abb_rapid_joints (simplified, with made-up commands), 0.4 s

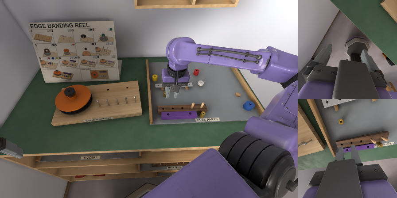R joints 147 80 38 127 -47 -106 106, 394 -322 918, 1 1 -100, -49 -87 -1, 25. L joints 165 -12 -11 120 35 -58 -5, 428 276 951, 0 0 -100, 0 -100 0, 94. Torso joints 673. Base. Head -31 52. Camera 114 -39 1381, 52 -32 -79, -52 -85 0
T_ROB_R: MoveAbsJ [146.8,80.2,37.9,127.2,-47.4,-106.3,105.9], v10, fine, tool0;
T_ROB_R: g_MoveTo 24.6;
T_ROB_L: MoveAbsJ [165.3,-12.4,-11.1,119.8,35.0,-57.8,-5.4], v10, fine, tool0;
T_ROB_L: g_MoveTo 94.0;
Set_torso [672.7];
Set_base [0.0,0.0,0.0];
Set_head [-31.3,52.2];

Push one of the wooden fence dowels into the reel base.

T_ROB_R: MoveAbsJ [145.5,109.6,47.4,133.0,-40.7,-139.9,112.4], v300, fine, tool0;
T_ROB_L: MoveAbsJ [165.3,-12.5,-11.1,119.8,35.0,-57.8,-5.4], v10, fine, tool0;
Set_head [-31.5,52.2];
